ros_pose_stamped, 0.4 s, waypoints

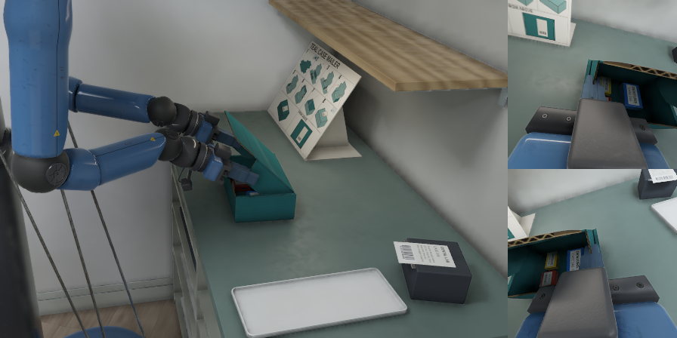R 475 -72 119, 91 -7 -42, -8 -100 -3, 2. L 487 134 119, 90 -4 -43, -4 -100 3, 2. Base. Camera 159 -1195 735, 24 86 -45, 97 -25 5
right_pose: {position: {x: 0.4749, y: -0.0719, z: 0.1192}, orientation: {x: 0.841, y: -0.043, z: 0.540, w: 0.012}}
right_gripper: {position: 0.0018}
left_pose: {position: {x: 0.4869, y: 0.1337, z: 0.1190}, orientation: {x: 0.844, y: -0.009, z: 0.535, w: 0.021}}
left_gripper: {position: 0.0018}
base: {forward: 0.0000, left: 0.0000, turn_left: 0.000}

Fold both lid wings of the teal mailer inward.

right_pose: {position: {x: 0.4846, y: -0.0763, z: 0.1346}, orientation: {x: 0.881, y: -0.003, z: 0.472, w: 0.019}}
right_gripper: {position: 0.0318}
left_pose: {position: {x: 0.4967, y: 0.1362, z: 0.1354}, orientation: {x: 0.880, y: -0.052, z: 0.472, w: 0.012}}
left_gripper: {position: 0.0318}
base: {forward: 0.0000, left: -0.0001, turn_left: 0.000}
